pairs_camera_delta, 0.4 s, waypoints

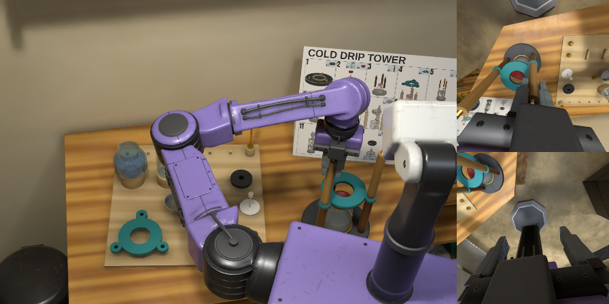R 424 81 1246, -2 67 74, 96 22 -17, 94. L 224 35 1460, -2 67 74, -98 -16 11, 19. Base. Camera 1377, 2 -67 -74

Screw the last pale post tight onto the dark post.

R: position x=+0 y=+0 z=+0 | L: position x=+0 y=+3 z=+3 rotation rx=-1.9 ry=+45.1 rz=+50.3 grip=-10 | base forward=+0 left=+0 turn_left=+0.0
